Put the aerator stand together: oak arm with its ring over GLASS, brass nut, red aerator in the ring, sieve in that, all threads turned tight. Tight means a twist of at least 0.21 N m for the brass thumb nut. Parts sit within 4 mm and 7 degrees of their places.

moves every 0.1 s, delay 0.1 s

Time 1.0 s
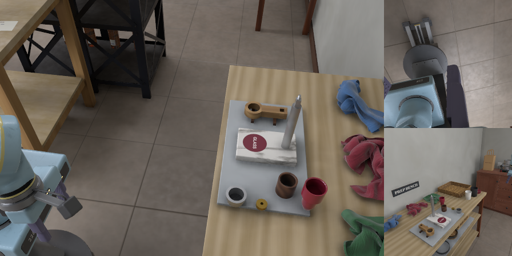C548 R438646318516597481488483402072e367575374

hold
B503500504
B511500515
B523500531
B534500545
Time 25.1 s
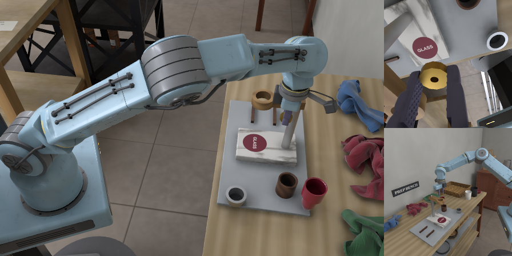C548 R560664408500600501472501404029e494593365

R516475530499505500500
R512484525500503500500
R508494517500502499500
R505503510500502499500
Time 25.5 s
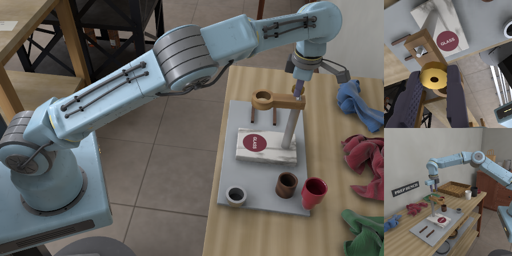C548 R567653421500600501464501407029e497598379

R502509506
R501508503
hold
hold
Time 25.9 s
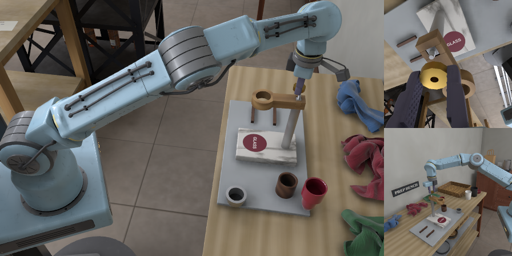C548 R568656424501600501462501407029e498601382

hold
R504506501
R507511502
R505509502
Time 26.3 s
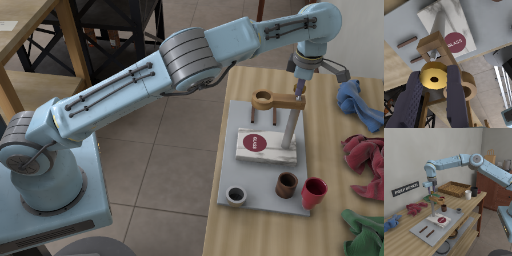C548 R569657424501600501463501407029e499601383

hold
hold
hold
hold
R500500500
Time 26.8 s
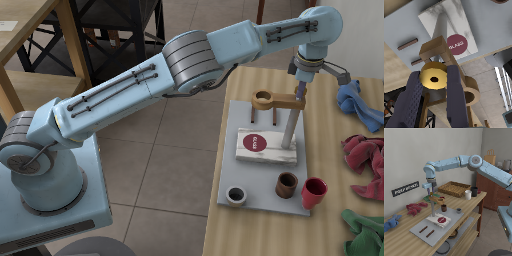C548 R570659425501600501463501407029e500603384

R501501500
R501503500
R500504500
R500504500
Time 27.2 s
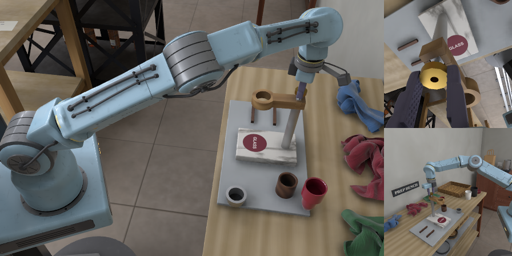C548 R570660425501600501462501407029e500604384

R500505500
R500505500
R499504500
hold
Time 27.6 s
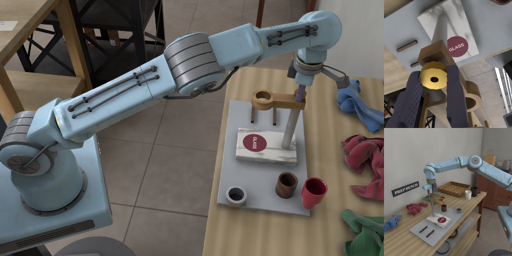C548 R570662425501600501463501407029e500604383

R500500500
hold
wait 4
R497500501500517500500
R496500502500535500500
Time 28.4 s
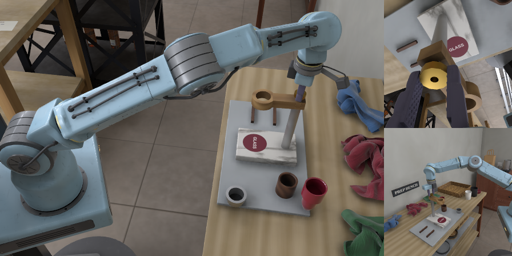C548 R570662424501600501462501407029e500604383

R495500504500545500500e493489511
R495500505500549500500e489485521
R497500505500551500500e490489521
R498500506500551500500
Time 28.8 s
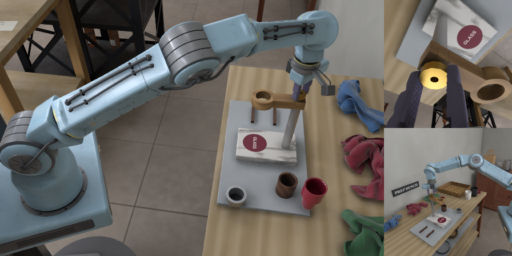C548 R569662426500600501415501447029e498600388

R499500506500550499500
R500500506500551499500
R502499506500553500500
R503499505500551500500
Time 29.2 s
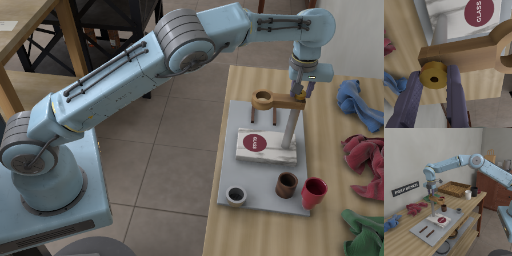C548 R568662429500600501402500522029e496599394

R503499504500543499500
R503499502500531499500
R502499501500521499500
R502499500500518500500
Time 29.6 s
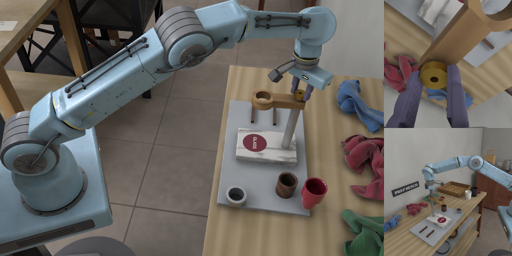C548 R569662431500600502434499575029e495600398

R502499500500518500500
R502499500499518499500
R503499500499524500500
R505499500500539500500
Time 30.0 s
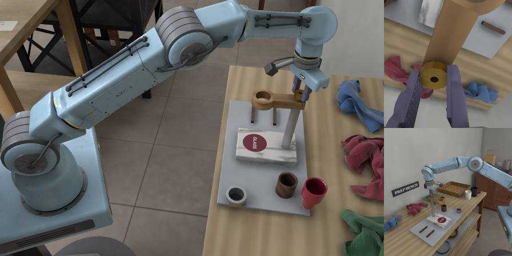C548 R570662431500600502458499591029e495601400

R506499499500543499500
R504499499499532500500
R503499498499522500500
R502499498500518499500
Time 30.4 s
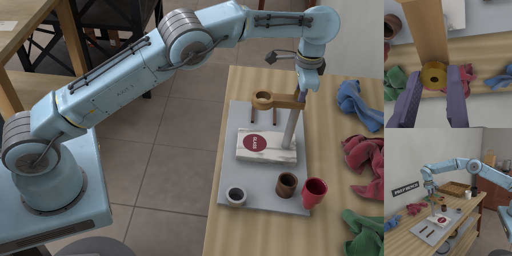C548 R572662432500600502511498599029e496604403

R502499498499518499500
R502499498499518500500
R503499497500525500500
R504499495500539500500
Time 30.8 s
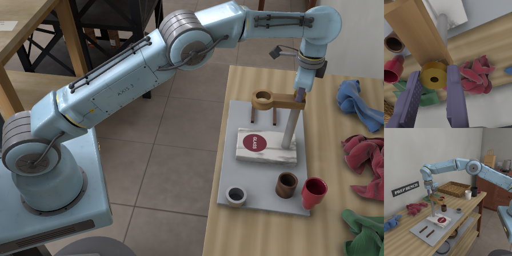C548 R573662431500600502539498592029e496605405

R504499494499547500500
R503499494499545500500
R502499494500534500500
R501499496500517500500
